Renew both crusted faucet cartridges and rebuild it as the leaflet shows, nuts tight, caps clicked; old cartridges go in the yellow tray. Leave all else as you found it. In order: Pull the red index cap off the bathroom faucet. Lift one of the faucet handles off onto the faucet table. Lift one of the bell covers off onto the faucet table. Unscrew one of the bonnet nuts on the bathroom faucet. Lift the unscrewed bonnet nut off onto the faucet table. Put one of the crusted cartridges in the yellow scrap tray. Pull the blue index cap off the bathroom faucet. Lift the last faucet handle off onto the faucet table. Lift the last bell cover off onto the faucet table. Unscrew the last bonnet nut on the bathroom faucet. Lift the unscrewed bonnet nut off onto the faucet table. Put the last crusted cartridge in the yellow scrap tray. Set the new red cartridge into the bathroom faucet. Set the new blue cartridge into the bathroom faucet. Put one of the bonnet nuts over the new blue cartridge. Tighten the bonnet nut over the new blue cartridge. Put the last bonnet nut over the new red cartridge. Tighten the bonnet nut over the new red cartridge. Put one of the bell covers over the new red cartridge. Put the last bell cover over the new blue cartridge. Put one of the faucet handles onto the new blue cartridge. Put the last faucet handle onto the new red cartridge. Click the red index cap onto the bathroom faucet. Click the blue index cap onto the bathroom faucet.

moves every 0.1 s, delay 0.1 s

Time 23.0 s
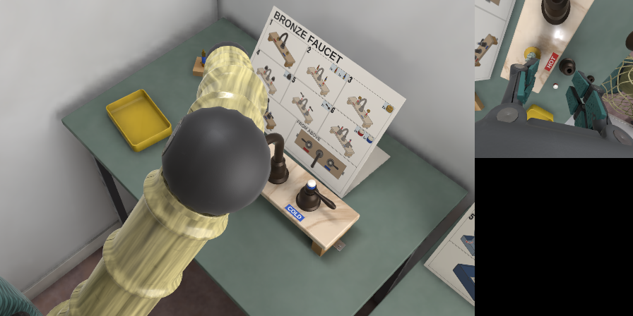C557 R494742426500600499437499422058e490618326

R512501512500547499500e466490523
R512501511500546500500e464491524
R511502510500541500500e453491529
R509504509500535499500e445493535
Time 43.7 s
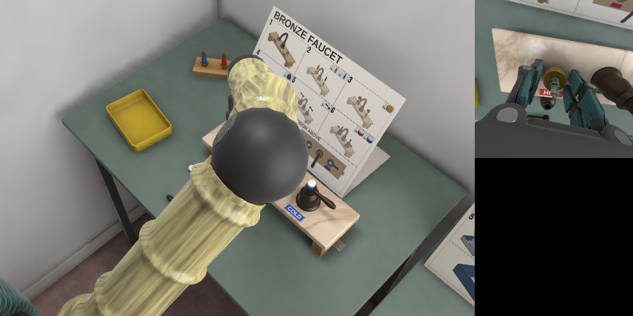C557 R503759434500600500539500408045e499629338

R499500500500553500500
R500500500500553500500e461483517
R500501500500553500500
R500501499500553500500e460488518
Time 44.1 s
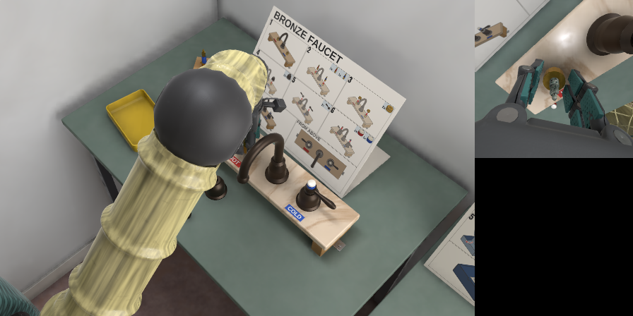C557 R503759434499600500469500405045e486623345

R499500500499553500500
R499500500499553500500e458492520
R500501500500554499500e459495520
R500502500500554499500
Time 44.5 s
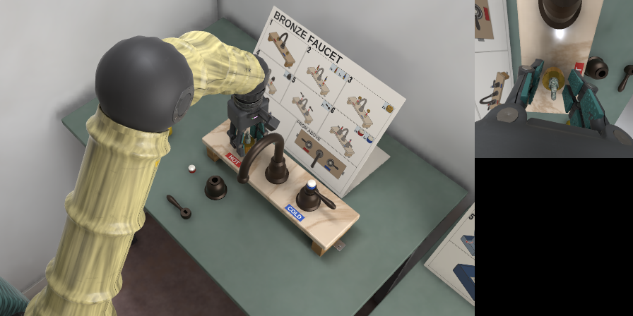C557 R503759434499600499410499457045e468619354

R499501500500552500500
R499501500500534500500e473500513
R500501500500513500500
R501501499
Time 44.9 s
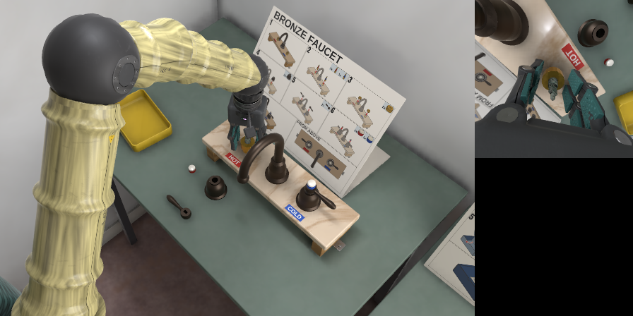C557 R503759434500600500403500526045e453619362

hold
hold
hold
R500501500500500500460
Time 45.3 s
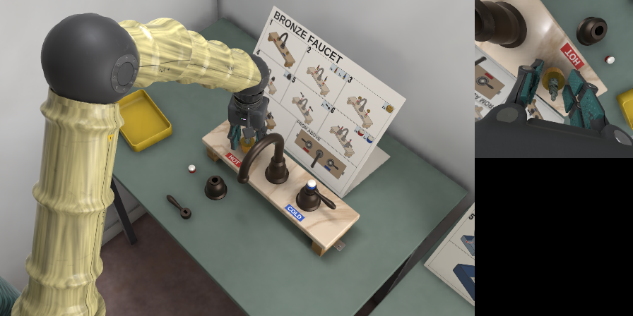C557 R503759434499600500404499528045e452619362

R500501500500500500460
R500501500500500499460
R499501500500500500490
R499501500500491500490
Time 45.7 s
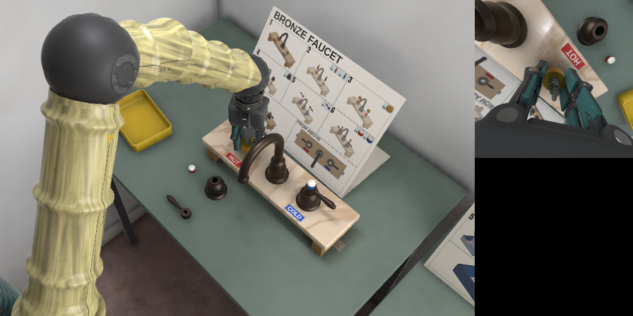C557 R503759434500600500404500528032e452619363

R499501500500470500490e521497486
R499500500500453500500e536498478
R499500499500447500500
R499500499500446500500e543502475
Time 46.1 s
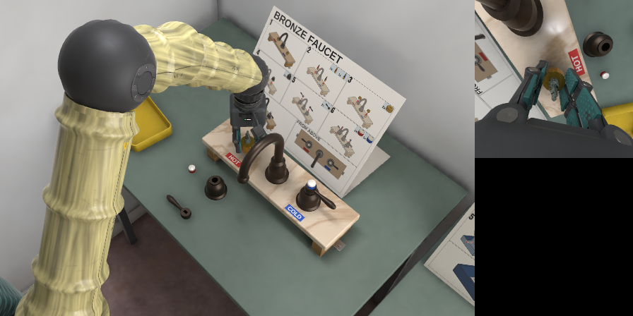C557 R503759434500600499402500479032e464619356

R499500500500446500500
R499500500500446501500
R499500500500446501500e545511475
R499500500500446501500
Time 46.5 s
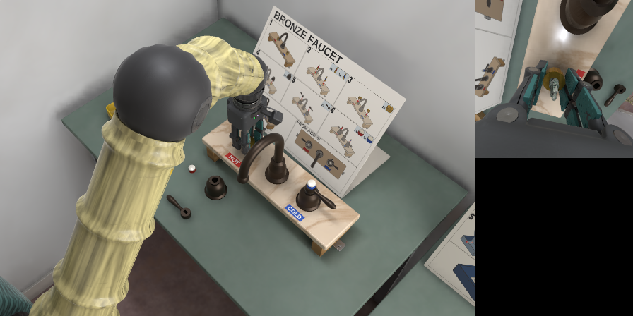C557 R503759434501600499440500420032e477621349

R500500500500447501500e545516477
R500500500500447501500
R500500500499446501500
R500500500499446501500e540523481
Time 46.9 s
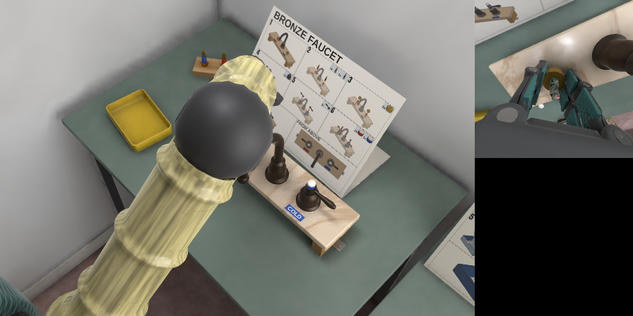C557 R503759434501600500517500402032e496627340

R500500500499447501500
R500500500500447501500e535525484
R499500500500447501500
R499500500500455501500e525522488
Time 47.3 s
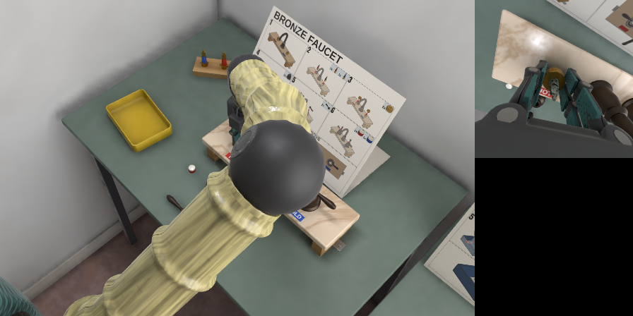C557 R503759434500600499584500445032e511638333

R499500500500475500500
hold
hold
R500500500500501500513
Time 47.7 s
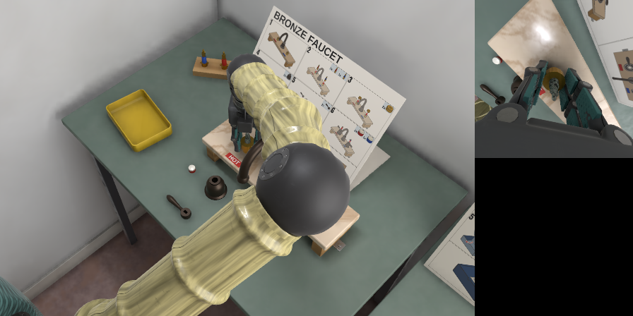C557 R503759434500600499599500485032e518643330

hold
hold
hold
hold
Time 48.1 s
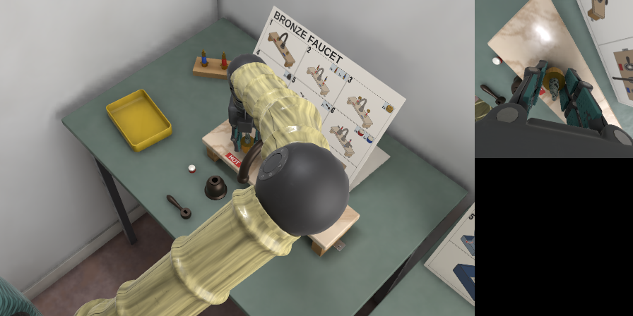C557 R503759434500600499599500484039e517643330

hold
R499501500500501500500
R499501500500518500500
R499500500500540500500e481482506
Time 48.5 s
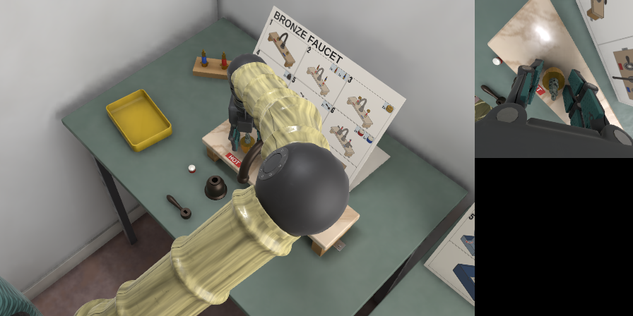C557 R503759434500600499596500473045e516642331

R498500500500551500500
R499501500500553500500e470476511
R500501500500554500500
R500500500500554500500e465477514
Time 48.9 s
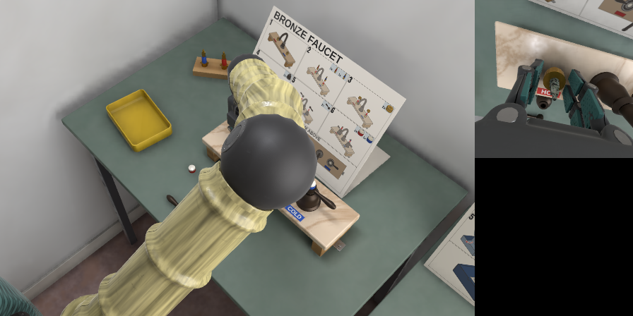C557 R503759434500600499557500418045e507634335

R499500500500553500500
R499501500500553500500e462481516
R500501500500553500500
R500500500500553499500e459484518
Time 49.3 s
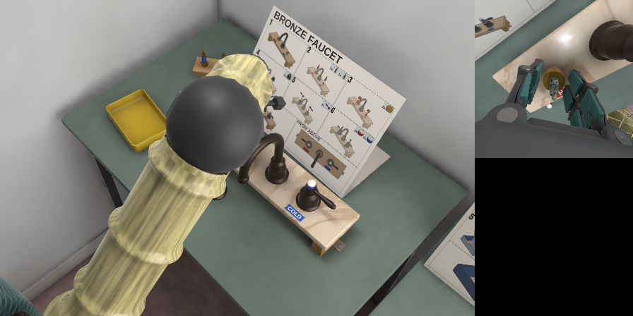C557 R503759434499600500479500402045e491625342

R499500500499554499500
R499501500500554500500
R500501500500553500500e460493518
R500501499500553500500
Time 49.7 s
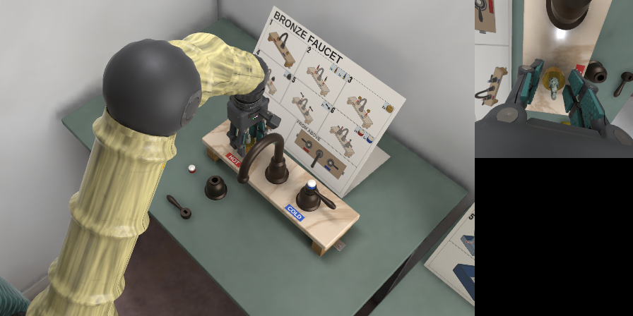C557 R503759434500600500409499457045e469619353

R500501499500553500500e459497520
R499501500500552499500
R499501501500535499500e473500514
R499501500500513500500
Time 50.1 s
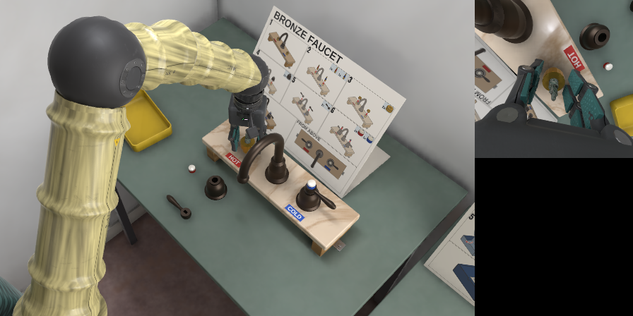C557 R503759434500600500403500523045e455619361

R501501499
hold
R499500501499500500460
R499500500500500500460
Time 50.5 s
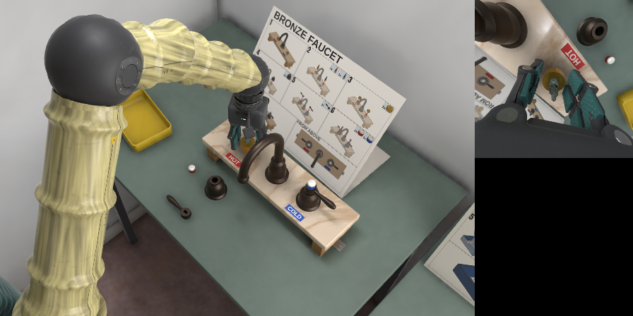C557 R503759434500600500404500528045e454619362

R500501499500500500460
R499501500500500500467
R499501500500498500500
R499501500500481500500
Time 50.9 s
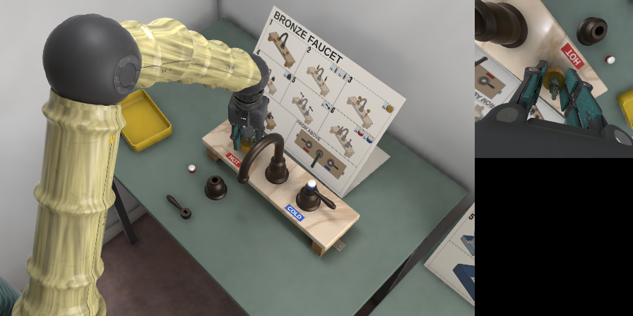C557 R503759434500600500404500528032e453619362

R499501500500460500500
R499501500500449500500e539499477
R499500500500446500500
R500500500500446501500
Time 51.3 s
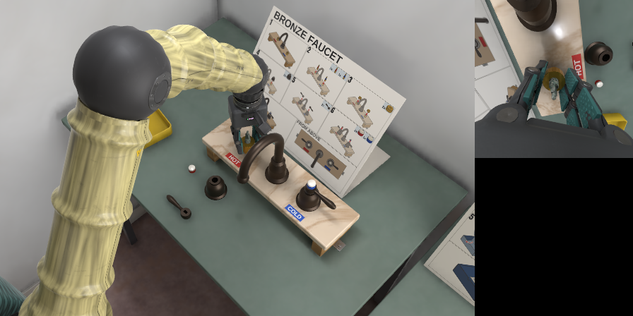C557 R503759434500600499405500469032e463619356

R500500500500446501500e545507475
R500500500500446501500
R500500500500447501500e545512475
R500499500500447501500
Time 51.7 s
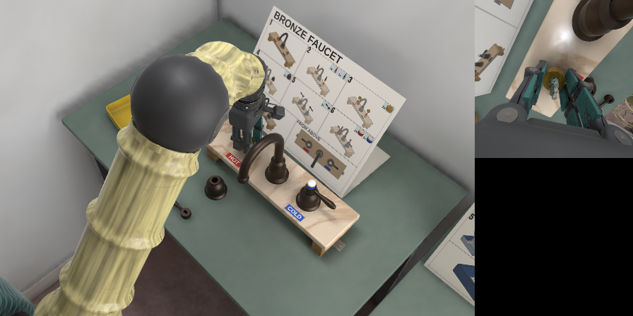C557 R503759434501600499467500406032e485623345

R500499500500447501500e543518477
R500499500500447501500
R500499500500446501500e540522480
R500499500500446501500
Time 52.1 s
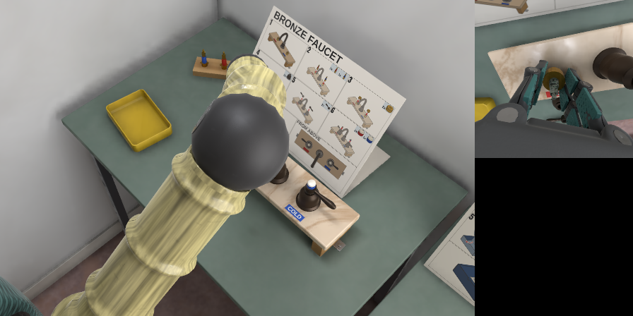C557 R503759434500600500546500411032e503631336

R500498500500447501500e536524484
R500498500500447501500
R499501500500448500500e529525488
R499502500500465500500
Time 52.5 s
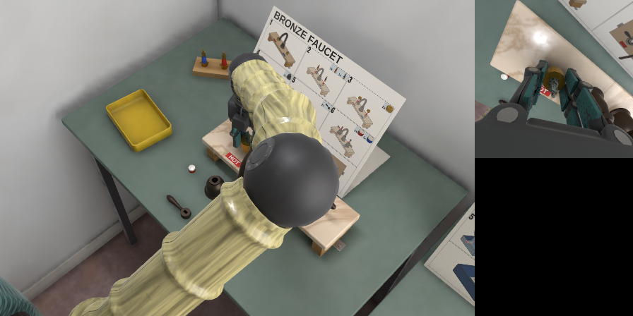C557 R503758434499600500593501463032e514639331

R499501500500486500500
hold
hold
hold
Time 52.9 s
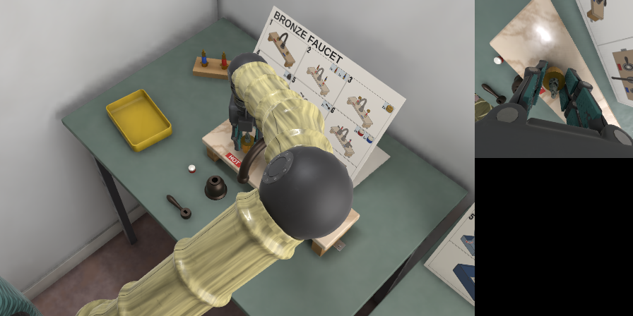C557 R503758434500600500599500484032e518644329

hold
R500493499
R499484500
R499470500
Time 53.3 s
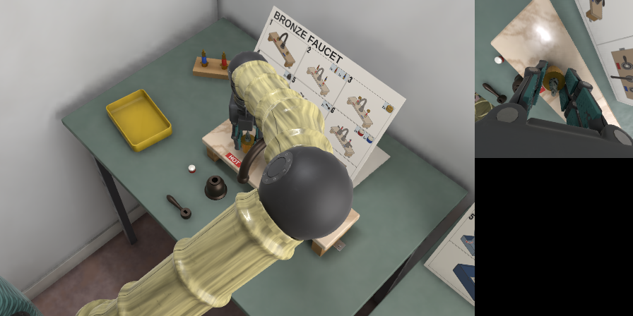C557 R503756434500600500599500484032e518643329

R499461500e495489486
R498460500e496490486
R496467500499501500500e494490490
R488483501499504500500e490489498
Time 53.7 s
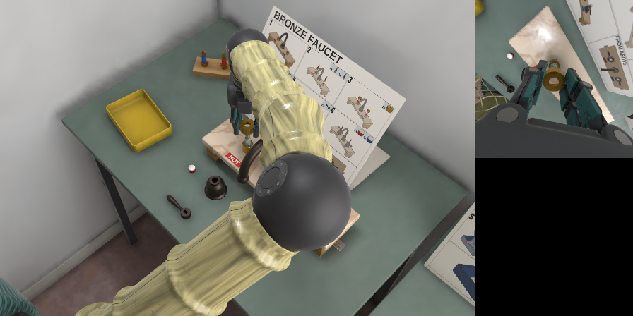C557 R503740434500600500599500484032e517639323

R477500502499508500500e486489506
R465513503500512500500e481487514
R456521503500515500500e477486520
R455528503500516500500e476487524
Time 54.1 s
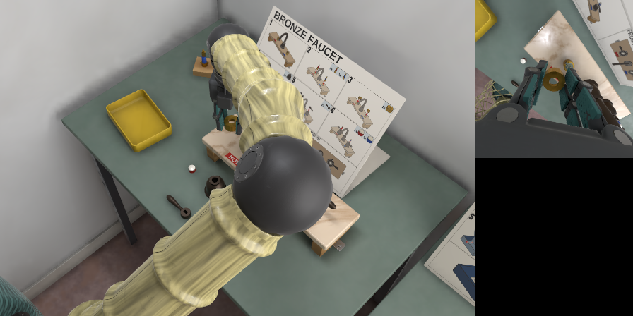C557 R491741435500600499595500470032e511634326

R457533503500515500500e476491527
R459536503501515501500
R460537502501514501500
R460537502500514500500
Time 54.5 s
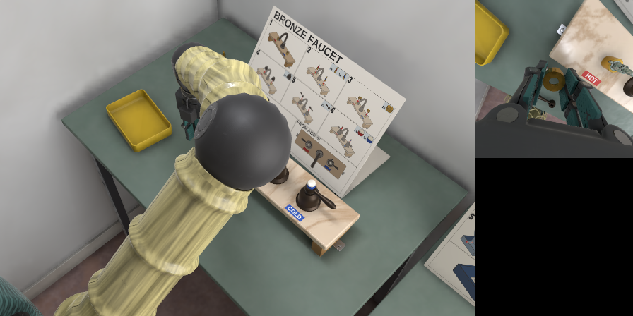C557 R473755437500600499586500449032e499630339

R460538503500514500500e469498535
R462538503501513500500e471501534
R465537502501512501500
R473532502500509501500
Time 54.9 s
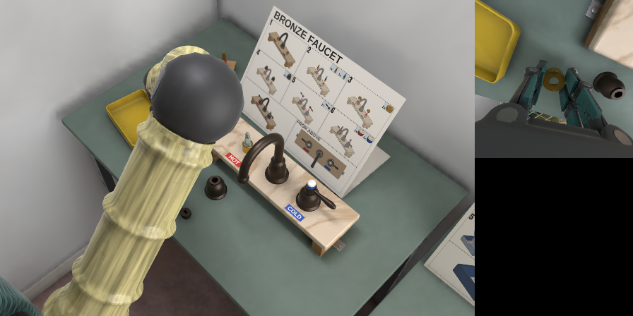C557 R454773438500600499572499431032e482629359

R482526501500506501500
R492518501
R498511500501501500500
R499505500
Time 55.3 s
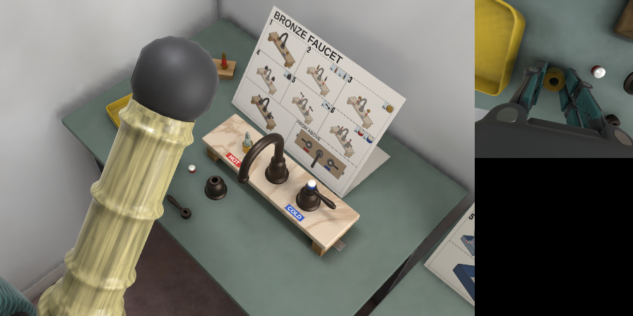C557 R450781438499600499568500427032e477632365

hold
hold
hold
hold
